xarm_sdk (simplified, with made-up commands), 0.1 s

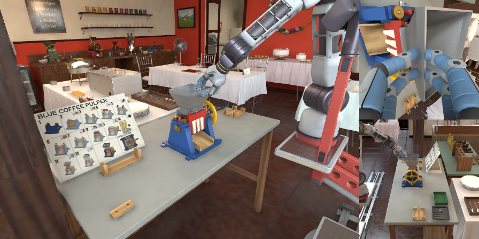R 709 333 294, 65 2 -76, 76 0 65, 0, tips 18 -6 145, 18 8 147, -18 7 147, -18 -7 146. Base. Camera 108 1061 550, 67 -64 -38, -70 -71 -3
arm.set_servo_cartesian([708.9, 332.5, 294.5, 139.3, -0.5, 90.8])
arm.set_gripper_position(0)
arm.move_thumb(18.4, -6.2, 145.0)
arm.move_index(18.4, 7.6, 146.6)
arm.move_middle(-18.4, 7.1, 146.9)
arm.move_ring(-18.4, -6.6, 145.5)
base.move(0.0, 0.0, 0.0)

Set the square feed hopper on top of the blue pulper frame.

arm.set_servo_cartesian([709.0, 332.5, 290.5, 138.8, -0.5, 90.8])
arm.set_gripper_position(1)
arm.move_thumb(18.4, 17.0, 131.8)
arm.move_index(18.4, -33.4, 112.7)
arm.move_middle(-18.4, -34.9, 112.8)
arm.move_ring(-19.4, 29.4, 122.4)
